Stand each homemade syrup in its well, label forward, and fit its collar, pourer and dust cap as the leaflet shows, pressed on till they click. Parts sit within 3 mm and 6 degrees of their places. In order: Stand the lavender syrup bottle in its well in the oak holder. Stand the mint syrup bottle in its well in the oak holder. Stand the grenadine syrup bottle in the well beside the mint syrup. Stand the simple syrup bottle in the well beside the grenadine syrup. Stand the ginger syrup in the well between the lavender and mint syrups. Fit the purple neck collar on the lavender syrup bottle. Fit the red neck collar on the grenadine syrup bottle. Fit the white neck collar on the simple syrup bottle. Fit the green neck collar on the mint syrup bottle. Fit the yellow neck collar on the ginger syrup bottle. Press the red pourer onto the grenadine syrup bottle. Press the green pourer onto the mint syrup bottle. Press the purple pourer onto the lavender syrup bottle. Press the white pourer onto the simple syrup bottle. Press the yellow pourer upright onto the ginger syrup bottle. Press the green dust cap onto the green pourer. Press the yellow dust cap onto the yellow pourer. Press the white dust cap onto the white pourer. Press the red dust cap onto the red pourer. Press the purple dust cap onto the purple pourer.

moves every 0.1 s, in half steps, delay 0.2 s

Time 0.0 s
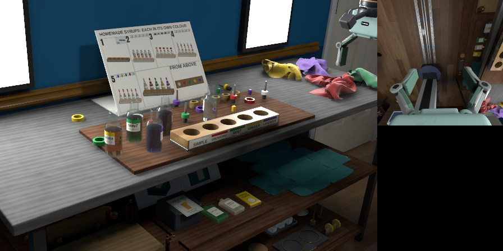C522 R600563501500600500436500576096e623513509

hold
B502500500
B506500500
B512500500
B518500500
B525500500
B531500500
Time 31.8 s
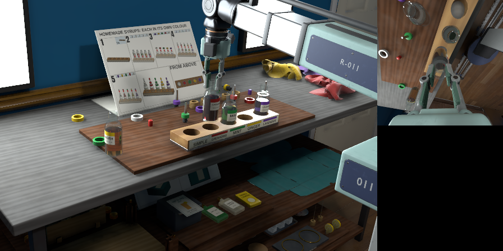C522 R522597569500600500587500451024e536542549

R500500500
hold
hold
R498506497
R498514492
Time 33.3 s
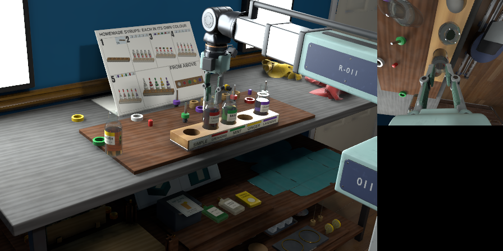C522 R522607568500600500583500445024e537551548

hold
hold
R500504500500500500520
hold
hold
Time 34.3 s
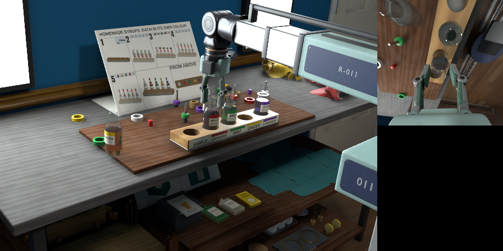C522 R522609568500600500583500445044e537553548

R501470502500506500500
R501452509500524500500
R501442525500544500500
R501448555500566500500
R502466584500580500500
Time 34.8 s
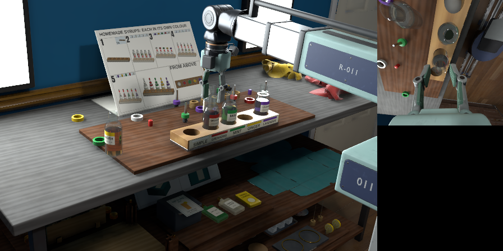C522 R522604569500600500579500439044e537549548

R504482608500590500500
R506492619500594500500
R505496617500592500500
R503502606500584500500
R503508581500566500500
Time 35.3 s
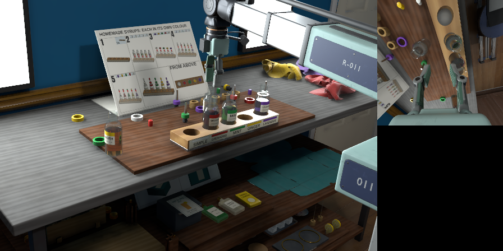C522 R523598587500600500533500406044e536543564

R502516556500548500500
R501518530500532500500
R499516514502520499500
R500512504
R501506502
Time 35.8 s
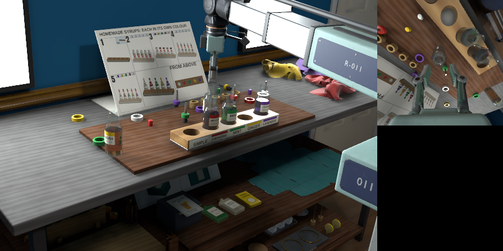C522 R523600601500600499493499400044e536545579

R500502500500502500500
hold
R500500500
hold
R500508500
R498522501
R498536501
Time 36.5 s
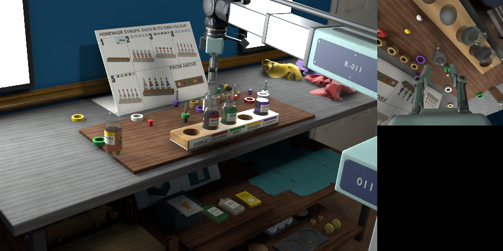C522 R523601601500600500490500401044e536546580

R498544501
R500542500
R500534500
R500522500
hold
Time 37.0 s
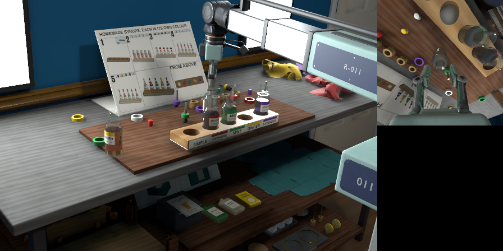C522 R523608601500600500490500401044e535551580

hold
R500502500500500500460
R500500500500500500460
R500500500500500500460
R500500500500500500461
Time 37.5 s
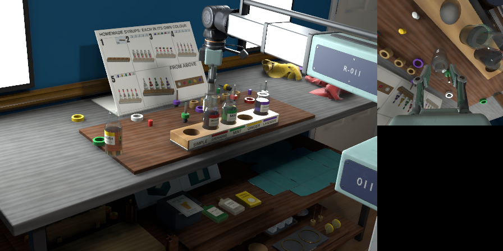C522 R523610601500600500490500401044e535554580

hold
hold
R500498500
R499488498
R499474494
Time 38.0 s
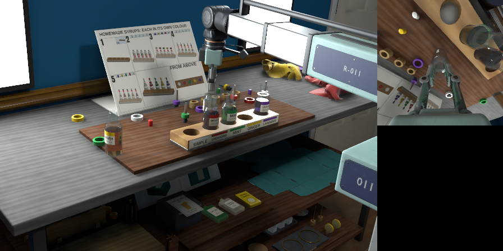C522 R523610601500600500490500401024e535554580

R495454482
R489440469
R487444461
R488456463
R492474474
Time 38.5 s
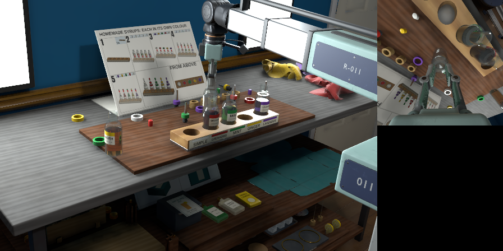C522 R522605599500600500490500401024e535549578

hold
hold
hold
hold
R499490498500490500500
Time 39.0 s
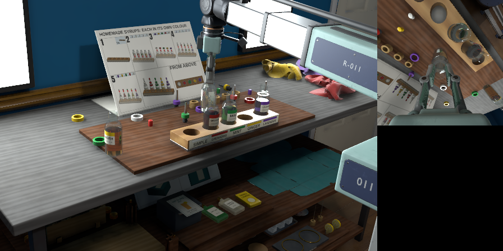C522 R521599594500600500490500401024e534544573

R499478498500478500500
R498456492500458500500
R496436484500438500500
R491422473500420500500
R484416461500408500500
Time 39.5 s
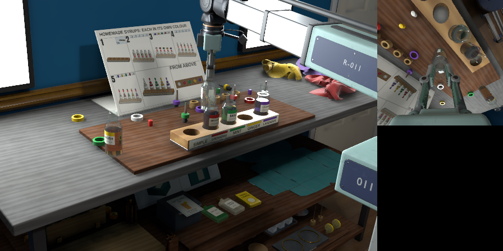C522 R520596594500600500500500400024e533542573

R480418449500404500500
R477424440500402500500
R475432432500400500500
R473436425500400500500
R470446420500400500500
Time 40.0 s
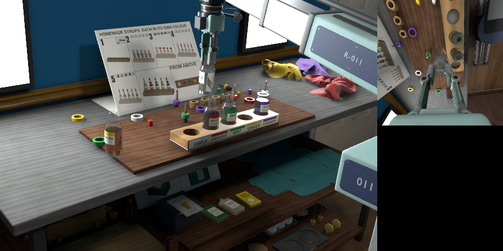C522 R517581586500600500558500418024e531528566

R468456417498400501500
R467478415498402501500
R468502417500402500500
R474534427500402500500
R480560440500402500500
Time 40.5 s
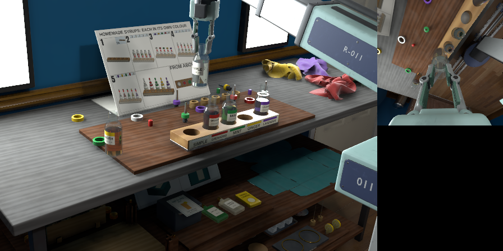C522 R511570570500600500597500475024e527520551

R485580458500402500500
R488590470500402500500
R494592481500404500500
R496586489500410500500
R499570494500428500500
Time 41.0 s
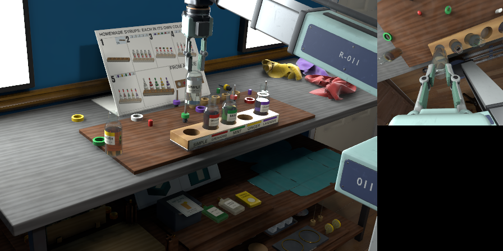C522 R507582558500600500591500542024e524530540

R498552497500446500500
R499534498500464500500
R499520498500476500500
R500510500
R500504500500494500500
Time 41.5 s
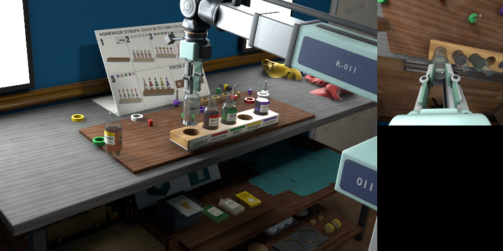C522 R506596557500600500560500580024e523542539

hold
hold
hold
R506506499500506500500
R510514497500510500500
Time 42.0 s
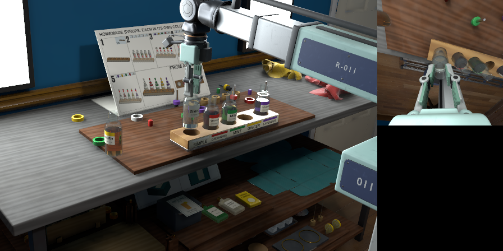C522 R506598557500600500555500583024e523543539

R510520497
R505524497
R502528499
R500532500
R500532500
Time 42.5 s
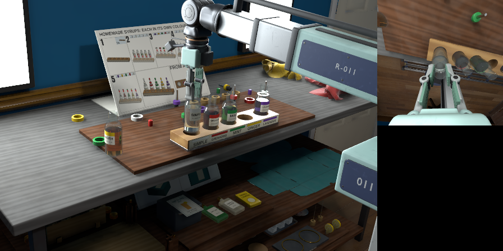C522 R508601556500600500559500581024e525546538

R500530500
R500524500
R500518500
R500512500
hold
